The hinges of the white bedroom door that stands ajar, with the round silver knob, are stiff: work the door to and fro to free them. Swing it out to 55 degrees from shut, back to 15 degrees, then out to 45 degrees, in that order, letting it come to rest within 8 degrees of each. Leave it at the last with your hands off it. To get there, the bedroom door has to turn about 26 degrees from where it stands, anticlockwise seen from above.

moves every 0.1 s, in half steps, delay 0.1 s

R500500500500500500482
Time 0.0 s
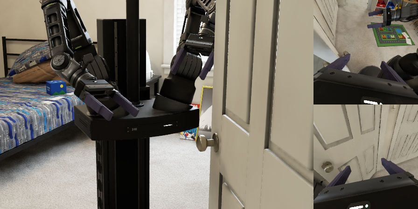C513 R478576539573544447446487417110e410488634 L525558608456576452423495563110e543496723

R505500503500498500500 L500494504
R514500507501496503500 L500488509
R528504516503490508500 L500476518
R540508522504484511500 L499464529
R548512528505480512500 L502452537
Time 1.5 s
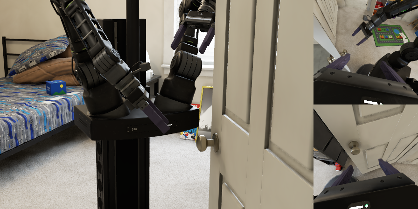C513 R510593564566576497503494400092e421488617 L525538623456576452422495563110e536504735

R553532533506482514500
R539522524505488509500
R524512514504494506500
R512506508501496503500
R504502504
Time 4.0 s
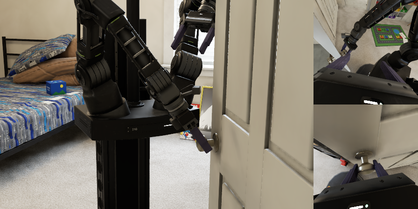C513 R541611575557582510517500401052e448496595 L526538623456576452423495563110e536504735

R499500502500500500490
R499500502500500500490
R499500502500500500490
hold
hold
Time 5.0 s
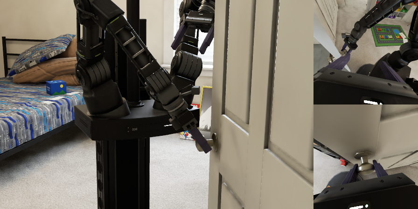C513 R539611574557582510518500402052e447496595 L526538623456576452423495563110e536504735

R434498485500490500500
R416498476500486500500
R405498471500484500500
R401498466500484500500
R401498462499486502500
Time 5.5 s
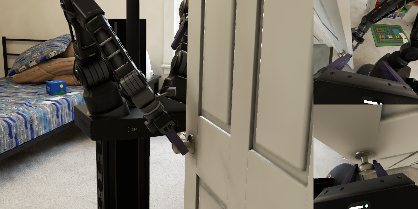C513 R518611568555582518531500405052e436496595 L526538623456576453423495563110e536504735

R404498459497486501500
R405498458498486499500
R407498454498486499500
R407498449499486502500
R409498446499488502500
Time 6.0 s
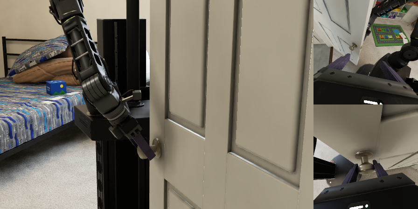C513 R491611556551582528547500412052e428498594 L526538623456576452423495563110e536504735

R413498446498488499500
R426498450498490499500
R442498460497492501500
R461498474497496501500
R478498485
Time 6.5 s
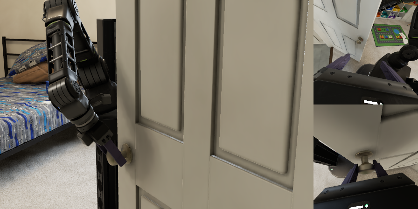C513 R471611543547582534559500419052e425504587 L525538622456576453423495563110e536504735

R491498496500502500500
hold
hold
hold
hold
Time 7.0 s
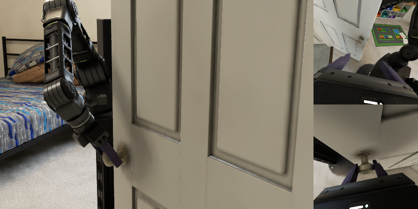C513 R470611542546582534560500420052e425506586 L526538623456576453423495563110e536504735

hold
hold
hold
hold
hold
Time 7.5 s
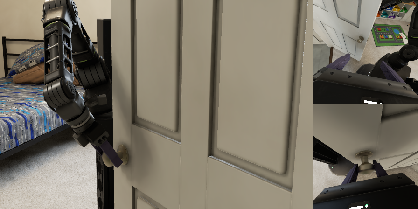C513 R470611542546582534560500420052e425506586 L526538623456576453423495563110e536504735

hold
R507498508500506500500
R519498516500508500500
R537498529500512500500
R554498540500514500500
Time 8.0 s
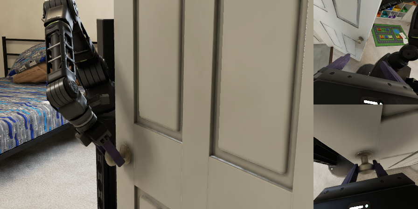C513 R472611544547582533558500418052e425505587 L525538623456576453423495563110e536504735

R572498549500516500500
R584498555500518500500
R591498556500518500500
R589498551500516500500
R589498546500514500500
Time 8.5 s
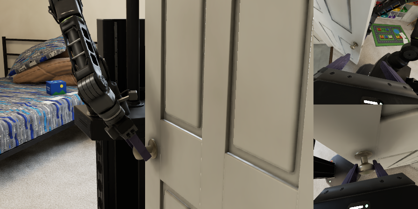C513 R494611557552582524543500410052e428498594 L526538623456576453423495563110e536504735

R590498544500514500500
R593498542501514498500
R594498540501514498500
R596498536500514500500
R598498533500514500500
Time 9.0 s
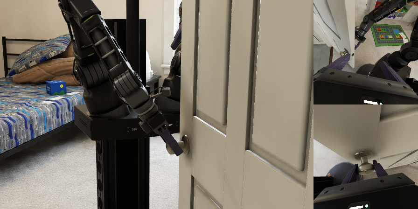C513 R519611569555582516528500404052e435496596 L525538623456576453423495563110e536504735

R599498531500512500500
R599498526500512500500
R600498523501514498500
R601498521501514498500
R599498516500514500500
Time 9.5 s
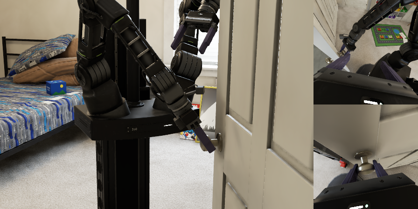C513 R546611576557582507512500401052e451496596 L526538623456576452422495563110e536504735

R600498514500514500500
R602498510500514500500
R599496507501514498500
R586496502499512497500
R569496501498508499500
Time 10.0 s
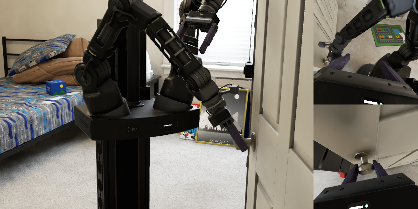C513 R574612579557582498496500400052e474500604 L526538623456576452422495563110e536504735

R545496500498504499500
R527496500498502499500
R511496501
hold
hold
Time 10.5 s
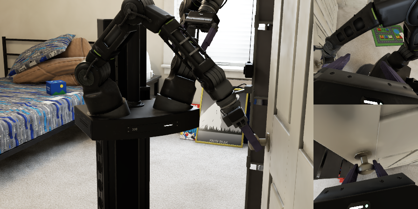C513 R583612579557582495491500400052e484503610 L526538623456576452423495563110e536504735

hold
hold
hold
hold
hold
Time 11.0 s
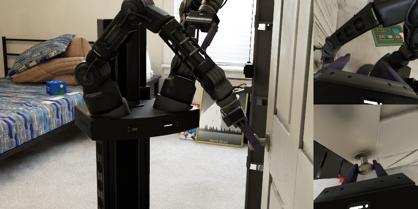C513 R583612579557582495491500400052e484503610 L526538623456576452423495563110e536504735

hold
hold
hold
hold
hold
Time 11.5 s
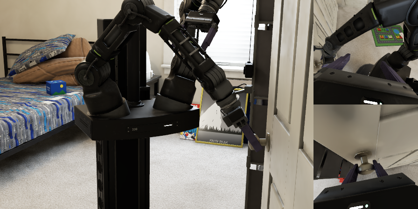C513 R583612579557582495491500400052e484503610 L526538623456576452423495563110e536504735

R497494501
hold
hold
R488494501500496500500
R475494501500494500500
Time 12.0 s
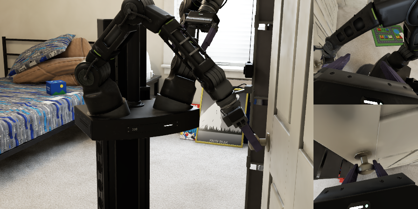C513 R583612579557582495491500400052e484503610 L526538623456576452423495563110e536504735

R454494502500490500500
R437494500500488500500
R420494499500486500500
R409494495500484500500
R403494492500484500500
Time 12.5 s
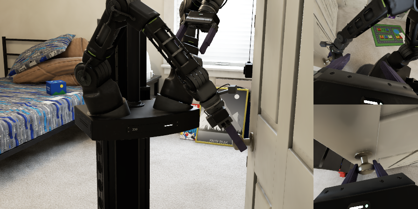C513 R567611578558582501501500400052e472500603 L526538623456576452423495563110e536504735

R404496491499484502500
R406496487497486501500e425490481
R407496485498486499500
R407496481500486500500
R408496479499488502500
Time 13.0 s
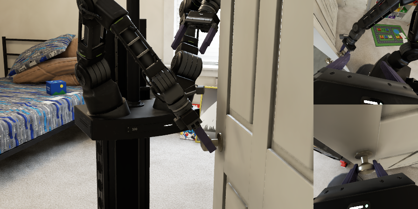C513 R541611575557582510518500402052e450497595 L526538623456576453423495563110e536504735

R409496477499488502500
R410496474500488500500
R410496471500488500500
R410496469499488502500
R412496466499488502500
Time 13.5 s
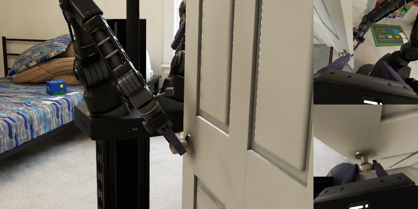C513 R516611568554582519533500405052e435496595 L526538623456576453423495563110e536504735

R415496465500490500500
R427496466498492499500
R442496473498494499500
R462496481500498500500
R478496489499500502500
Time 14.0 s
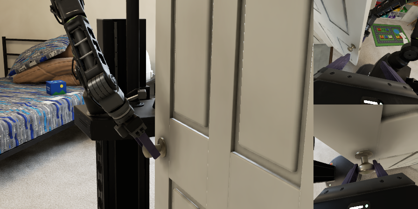C513 R497611559552582525544499410052e429497595 L525538623456576453423495563110e536504735

R490496497
hold
hold
R497496501502504501540
R496494500502504501540
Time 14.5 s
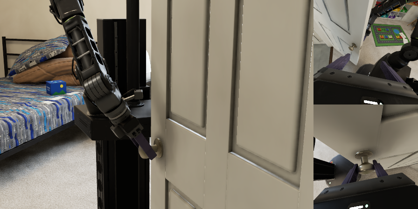C513 R495611558551582525545500410052e428498594 L526538623456576453423495563110e536504735

R494492499500504500540
R494492499498504499540
R490494497500502500540
R484488492500500500538
R470478485500500500500
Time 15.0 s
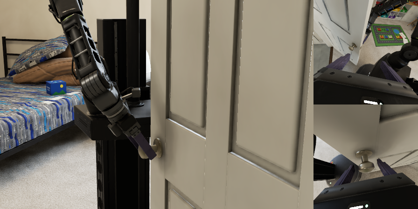C513 R493609557552582525543500410085e427497595 L525538623456576453423495563110e536504735

R454468480 L499498502
R442458473
R435452470
R440456473
R452466479
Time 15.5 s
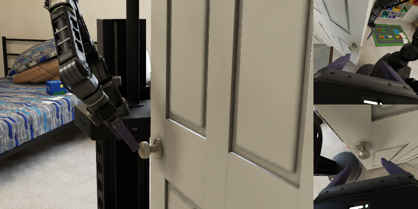C513 R478599550552582524543499410110e423495600 L525538623456576452423495563110e536504735

R469476487
R481486493
hold
R498498499
hold
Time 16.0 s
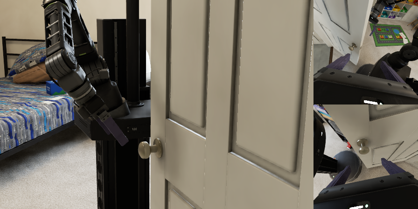C513 R472595547552582525543500410110e422495601 L525538623456576452423495563110e536504735

hold
hold
hold
R501500503
R502502501
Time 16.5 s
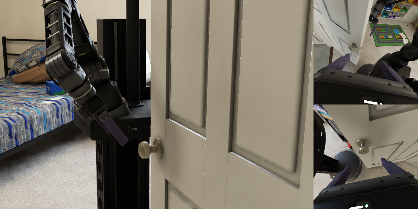C513 R472595547552582525543500410110e422495601 L525538623456576453423495563110e536504735

R502500501
hold
hold
hold
hold
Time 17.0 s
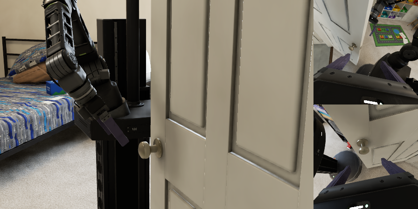C513 R472595547552582525543500410110e422495601 L525538623456576452423495563110e536504735

hold
hold
hold
hold
hold
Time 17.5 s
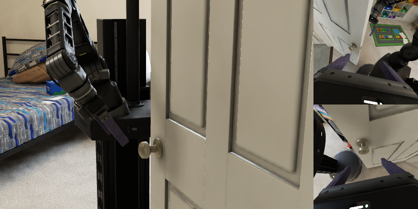C513 R472595547552582525543500410110e422495601 L525538623456576452423495563110e536504735

hold
hold
hold
hold
hold
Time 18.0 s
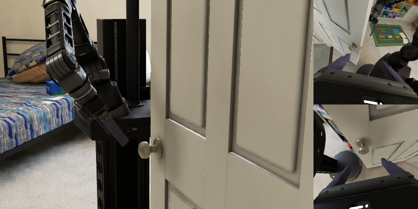C513 R472595547552582525543500410110e422495601 L525538623456576452423495563110e536504735

hold
hold
hold
hold
hold
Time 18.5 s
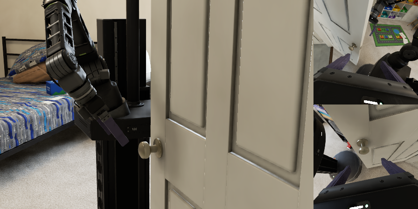C513 R472595547552582525543500410110e422495601 L525538623456576452423495563110e536504735

done
